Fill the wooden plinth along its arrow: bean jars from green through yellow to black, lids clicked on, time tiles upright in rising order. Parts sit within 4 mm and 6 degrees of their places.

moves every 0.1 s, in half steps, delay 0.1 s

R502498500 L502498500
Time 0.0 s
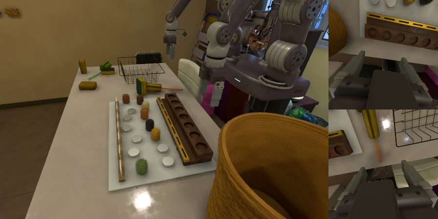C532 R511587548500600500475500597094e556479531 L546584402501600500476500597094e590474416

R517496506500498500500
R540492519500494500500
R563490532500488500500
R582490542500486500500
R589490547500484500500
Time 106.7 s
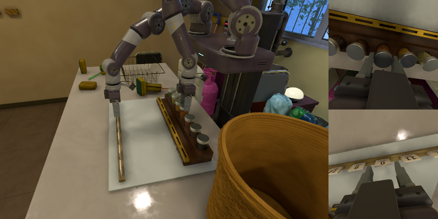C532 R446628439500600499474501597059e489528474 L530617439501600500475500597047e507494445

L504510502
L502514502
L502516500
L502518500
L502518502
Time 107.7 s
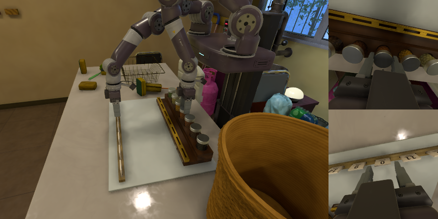C532 R446628439500600499474501597059e489528474 L531621439501600500475500597047e506498445

L502500500
L502494500
L502492500
hold
hold
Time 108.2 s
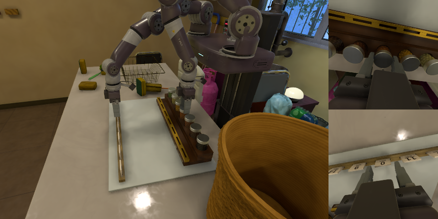C532 R446628439500600499474501597059e489528474 L531620439501600500475500597047e506497446

hold
L502498502
R502502500
R502518500 L502502500
R502534500500500502500 L502506500500500500511
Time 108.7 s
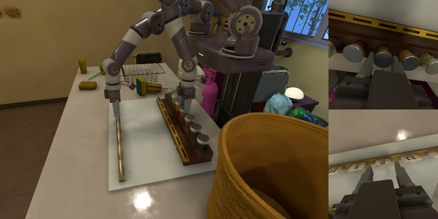C532 R446629439500600499474501597059e489530474 L531620439501600500475500597047e506498446

R502538500
R502532500
R502522500
R502512500
hold
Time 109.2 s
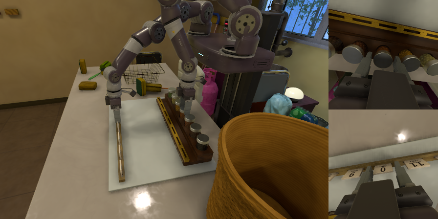C532 R446638439500600499474501597059e490539474 L531621439501600500475500597058e506498446

hold
R504498502500500500486
hold
hold
R502498500
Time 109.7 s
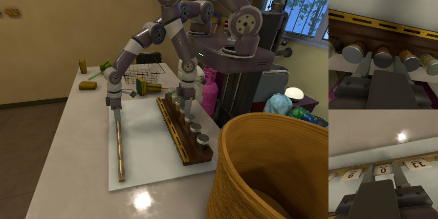C532 R446638439500600499474501597048e490538474 L531621439501600500475500597058e506498446

R502494500 L502494500
R504474502 L498474498
R507450507 L489456491
R529440526 L463456469
R555444549 L442466447
R569462563 L429480435
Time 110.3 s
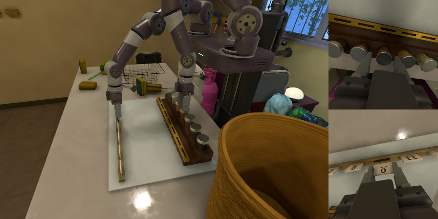C532 R449629441499600499474501597048e490525474 L526614436501600500475500597058e507489439

R578482572 L424492432
R581494576 L422498432
R581498576 L421500434
R579500576 L421502434
R580500574 L421502434
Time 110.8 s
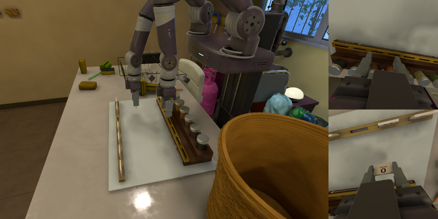C532 R471624462499600499474501597048e497503482 L504612416501600501475500597058e507484415

R582500574 L423504434
R580500574 L424508432
R576504572 L422512430
R569508565 L424514432
R555514549 L423518434
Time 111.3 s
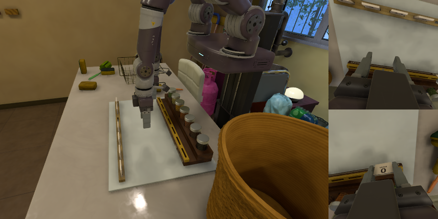C532 R492625481499600499474500597048e502498489 L482614397502600501474500597058e504492404

R536518533e516518518 L425526435e490532483
R518512516 L435536442
L441546451
L462546467
L482542484
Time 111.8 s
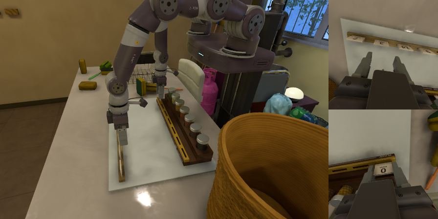C532 R498628487499600499474500597048e504501491 L464624382502600501475500597058e500511397

L495526495
hold
hold
R502500502
hold
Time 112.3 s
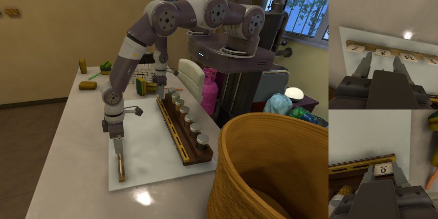C532 R498628487499600500474500597048e504501491 L462628380501600500475500597058e500515397

R502504502
R502508502e488508497
R502510502e485512492
R502512500e489514495
R502516500e491516495
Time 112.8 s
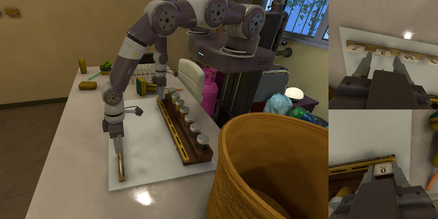C532 R498630487499600500474500597048e502503490 L462629380501600500475500597058e500515397

R502516502
R502510502
R502504500
R502502500
hold
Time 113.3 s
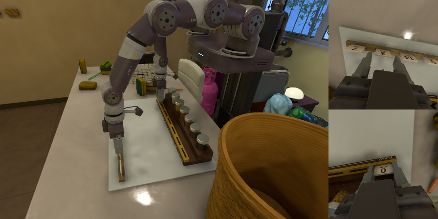C532 R498633487499600500474500597048e501506489 L462628380501600500475500597058e500515397

hold
R502498500
hold
hold
hold
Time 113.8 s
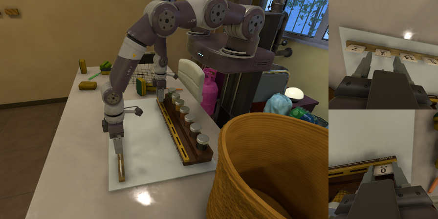C532 R498633487499600500474500597048e501505489 L462629380501600500475500597058e500515397

R502500502500500500511
hold
hold
hold
hold
hold
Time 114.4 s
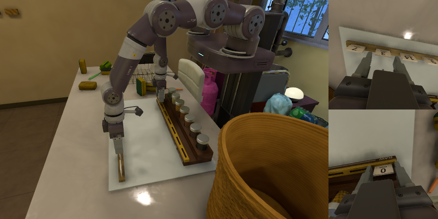C532 R498633487499600500474500597059e501506489 L462629380501600500475500597058e500515397

R502498502
hold
hold
hold
hold
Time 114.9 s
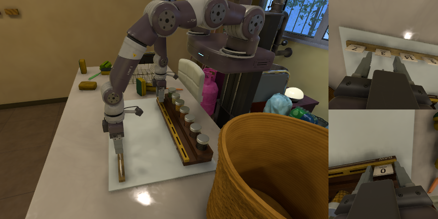C532 R498633487499600500474500597059e501506489 L462629380501600500475500597058e500515397

hold
hold
hold
hold
hold
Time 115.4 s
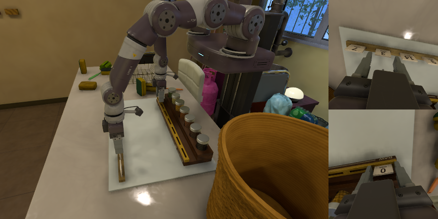C532 R498633487499600500474500597059e501506489 L462629380501600500475500597058e500515397

hold
hold
L502500502
L502516502
L502532500
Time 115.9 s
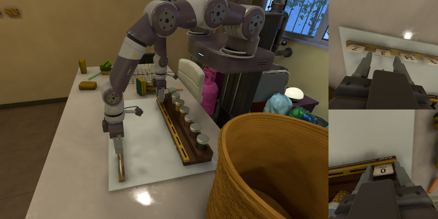C532 R498633487499600500474500597059e501506489 L462629380501600500475500597058e500516397

L500536500
L502532500
L502522502500500502500
L502512502
hold
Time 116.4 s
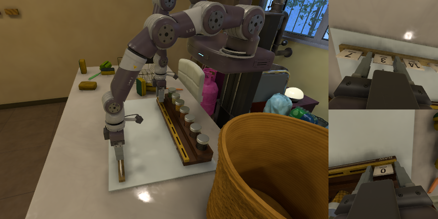C532 R498633487499600500474500597059e501506489 L462638380501600500475500597058e500524397

hold
L502498502500500500487
hold
hold
hold
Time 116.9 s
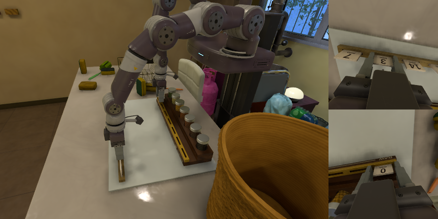C532 R498633487499600500474500597059e501506489 L462638380501600500475500597047e500525397

hold
Re483500490 Le498502500
Re468500482 Le496502500
Re464502478 Le496502500
Re464504480 L502498500e496502500
hold
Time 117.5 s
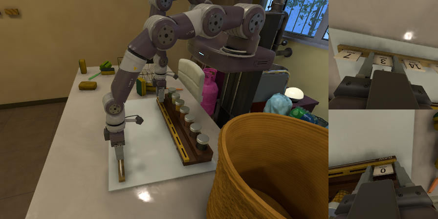C532 R498633487500600500474500597059e495506486 L462638380501600500475500597047e499524397

Re468504482 Le498502500
Re460506477 Le498502500
hold
Re496502502 Le506508503
Re473508487
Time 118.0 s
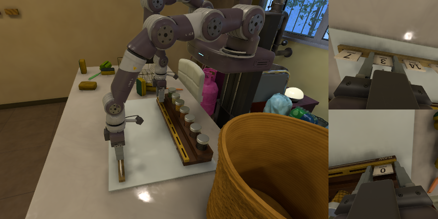C532 R498633487500600500474500597059e488507481 L462638380501600500475500597047e499524396

hold
hold
R500486500 L502484502
R498464500 L502458504
R488444503 L512440522
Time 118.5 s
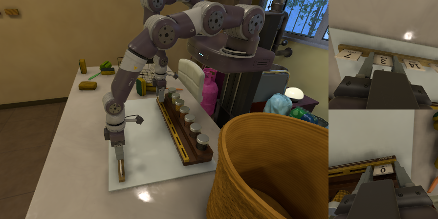C532 R498632487499600500474500597059e489505481 L462637380501600500475500597047e500523397

R471428505 L526436551
R449436508 L537448579
R424462509 L543468596
R410486509 L544486600
R404496509 L544496600
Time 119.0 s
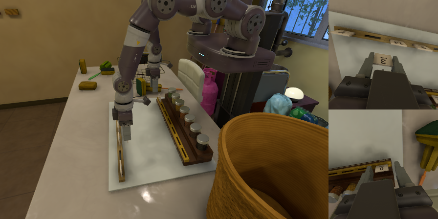C532 R484617488499600499474500597059e486490491 L470623398500600500474500597047e499502408

R416498508 L542500590
R441498505 L534500569
R459498503 L528500554
R464500502 L528500552
R463502504 L529500558
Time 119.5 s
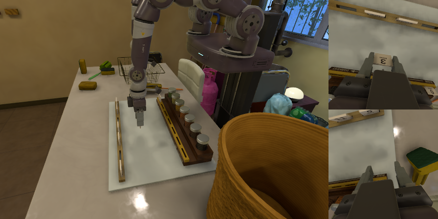C532 R465617489500600500474500597059e482492496 L479623418500600500474500597047e498498421

R461504503 L537500579
R469506504 L543500594
R486502502 L546502600
R498500502 L548502601
L548502601
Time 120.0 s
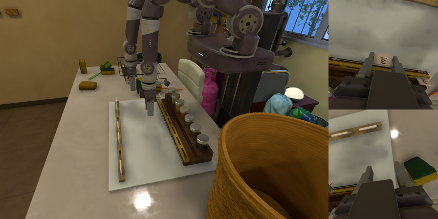C532 R457618490500600500474500597059e479494498 L490624441501600500475500597047e500497442

L545506598
L541508596
R502498498 L534510585
L524514565
L515514542
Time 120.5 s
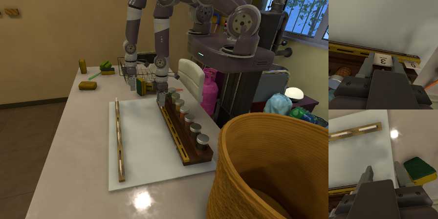C532 R458618490500600500474500597059e479495498 L502627465500600499475501597047e508500464

L506506521
Re471492492 Le523504491
Le520502488
Le518504488
Le517504490
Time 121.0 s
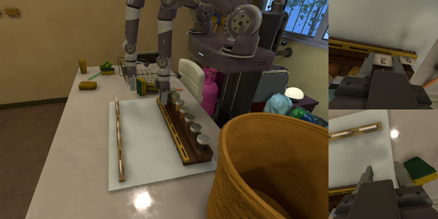C532 R457618490500600500474500597059e477494497 L503628469501600500475501597047e510501466

Le517504490
Le517504490
Le515504490
R502498496 L502498498e517504490
Le517504490
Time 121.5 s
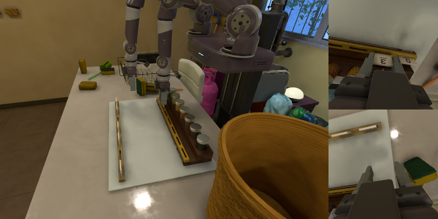C532 R458618490499600500474500597059e477494497 L503628469501600500475501597047e510501465

Le517504490
L504498498e517502490
Le517502490
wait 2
L502502498
L502508496
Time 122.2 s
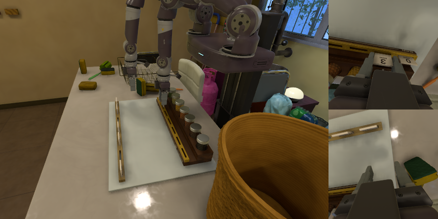C532 R458618490499600500474500597059e477494497 L503628469500600500475501597047e510501465

L502512496
L502512498
L502514500
L504514500
L502510498
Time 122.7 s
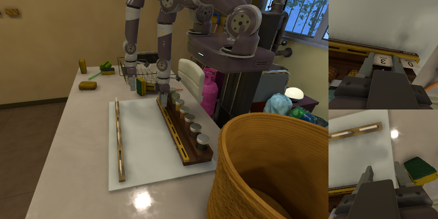C532 R458618490499600500474500597059e477494497 L503632469501600499475501597047e510505465

L502506498
hold
hold
L502500498500500500511
hold
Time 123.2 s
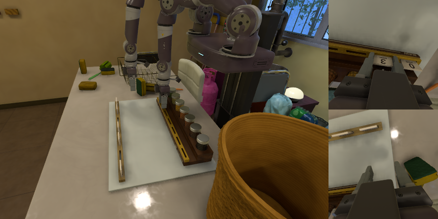C532 R458618490499600500474500597059e477494497 L503633469501600500475501597053e510506465

hold
L502498500
hold
hold
hold
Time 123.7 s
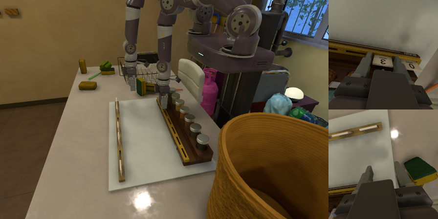C532 R458618490499600500474500597059e477494497 L503633469501600500475501597058e510506465

hold
hold
R483502488 L502470498
R462508477e498510496 L501442494e492442501
R445516469 L493426475
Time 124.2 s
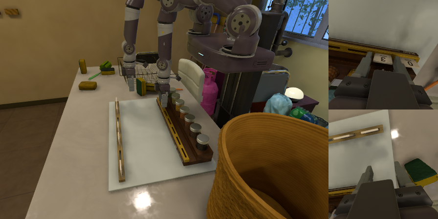C532 R453619488500600500474500597059e476496496 L503627469500600500475501597058e510500465

R434522462 L486428450
R434524462 L479452423
R442524465 L476480402
R459524475 L472496396
R476522485 L472500396
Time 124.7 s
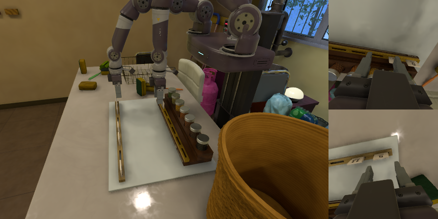C532 R437626479500600500474500597059e474511493 L496616448501600500475500597058e505490446

R489512493 L476500400
L479500407
L476500415
L477500421
L477500421
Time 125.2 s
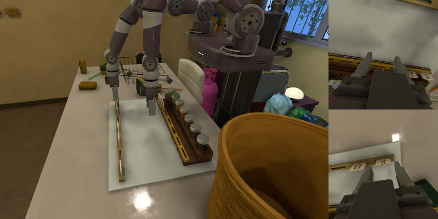C532 R435628478500600499474500597059e474513493 L488617424501600501475500597058e502491425

L474500412
L470500402
L468502395
L471504394
L468504395
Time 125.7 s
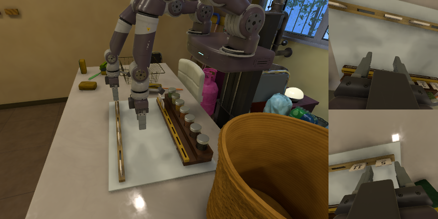C532 R435628478499600500474500597059e474513493 L480618398501600501475499597058e503495405

L468506397
L468510397
L470512400
L471518404
L473526410
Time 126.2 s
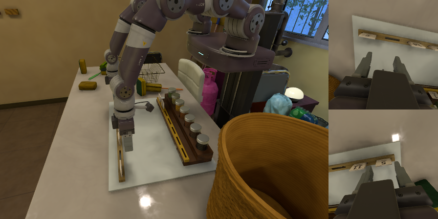C532 R435628478499600500474500597059e474513493 L471622371501600501474499597058e505507390

L480532433
Re502504500 L489532460e496552479
L496520481
hold
hold
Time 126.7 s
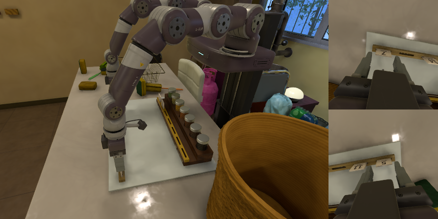C532 R435628477500600500474500597059e474513493 L467628360501600501475499597058e505517385

hold
hold
hold
R500498502
R500500504 L500498504
hold
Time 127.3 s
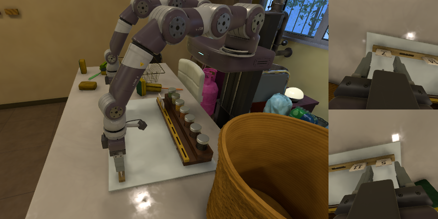C532 R435628478500600500474500597059e474514493 L467628360501600501475500597058e505517385

hold
hold
R502516502
R504534502
R504538502
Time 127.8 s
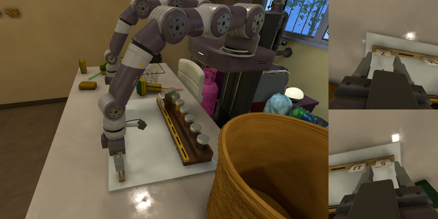C532 R435631478500600500474500597059e474518493 L467628361501600500475500597058e505517385

R502532502
R502522502
R502512502
hold
hold
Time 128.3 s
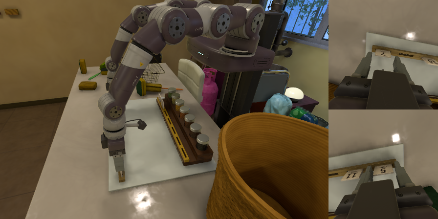C532 R435638478500600500474500597059e474524493 L467628361501600500475500597058e505517385

R502498502498500500487
hold
R502498502
hold
R502494500
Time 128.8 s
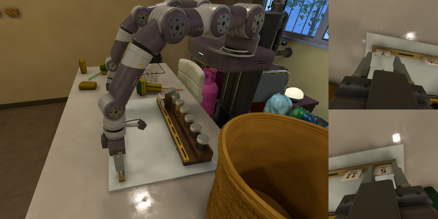C532 R435638478500600499474501597048e474524493 L467628361501600500475500597058e505517385

R502472500500500500497
R508450501
R533438492
R561438479
R582452472
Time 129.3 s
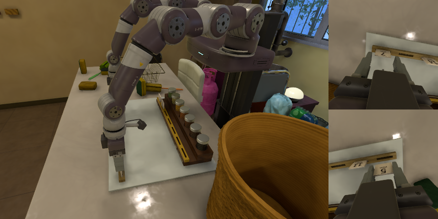C532 R442626476499600499474501597048e475508490 L467628361501600500475500597058e505517385

R594468469
R599478468
R601484466
R601490466
R603494466
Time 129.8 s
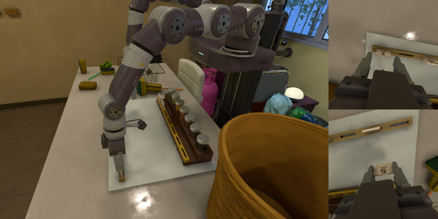C532 R468620466499600499474501597048e485495479 L467628361501600501475500597058e505518385

R601496466
R601496466500500500500
R601500466
R599504466
R592516469
